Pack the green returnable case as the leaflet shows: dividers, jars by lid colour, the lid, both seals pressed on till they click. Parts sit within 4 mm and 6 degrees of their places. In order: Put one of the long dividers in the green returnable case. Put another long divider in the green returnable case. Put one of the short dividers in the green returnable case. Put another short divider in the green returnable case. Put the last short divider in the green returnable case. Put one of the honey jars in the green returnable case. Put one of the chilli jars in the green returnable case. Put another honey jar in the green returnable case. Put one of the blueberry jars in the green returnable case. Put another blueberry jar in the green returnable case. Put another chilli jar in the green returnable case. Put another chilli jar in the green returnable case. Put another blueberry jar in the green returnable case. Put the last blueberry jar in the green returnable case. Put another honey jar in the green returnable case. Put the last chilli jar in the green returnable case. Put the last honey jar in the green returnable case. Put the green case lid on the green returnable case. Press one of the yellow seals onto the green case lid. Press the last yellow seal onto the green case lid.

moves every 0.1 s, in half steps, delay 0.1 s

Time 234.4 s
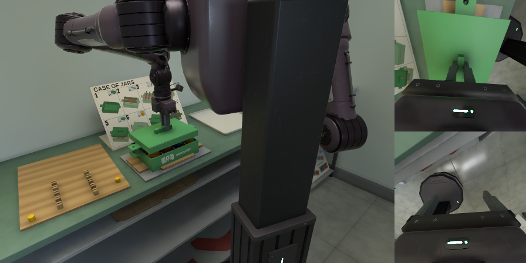C526 R565635475500600500594500533110e586567388 L462604478500600500563500422016e412506432

L501514497
L502514499
L502514499
L501512497
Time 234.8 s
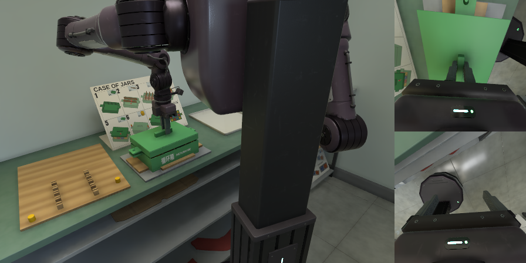C526 R565635475500600500594500533110e586567388 L462608479500600500563500422016e413508432

L501506497
hold
hold
L502498499
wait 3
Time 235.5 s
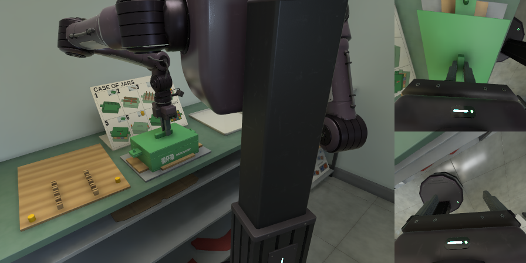C526 R565635475500600500594500533110e586567388 L462609478500600500563500422016e413509432

hold
hold
hold
hold
L501498497500500500522
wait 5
L502496499
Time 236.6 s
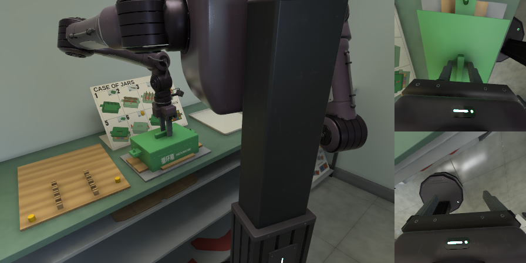C526 R565635475500600500594500533110e586567388 L462609478500600500563500422038e413509432

L499480498
L496464493
L486460469
L474470441
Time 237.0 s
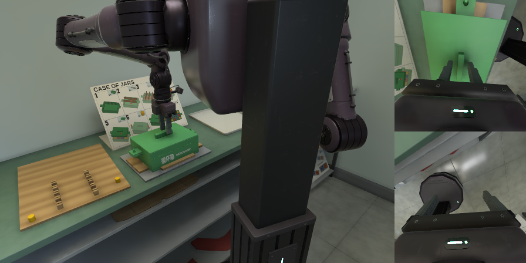C526 R565635475500600500594500533110e586567388 L462605478500600500563500422038e412507431

L465492424
L458512411
L455524409
L453526414
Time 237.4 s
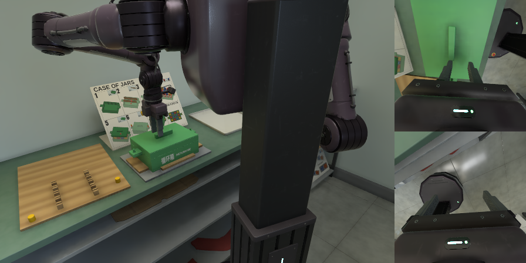C526 R565635475500600500594500533110e586567388 L454603462500600500563500422038e403506417

L447526419
L440528423
L434530429
L428528436
